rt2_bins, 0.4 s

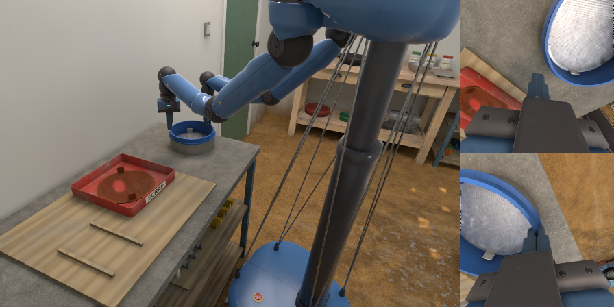R 620 -130 87, -3 1 -100, -11 -99 -1, 5. L 645 106 144, 0 0 -100, -66 -75 0, 0. Base. Camera -243 945 703, 48 -72 -50, -81 -58 6

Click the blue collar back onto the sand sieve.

0 128 128 125 127 128 128 200 128 128 128 128 128 128 254 128 128 128
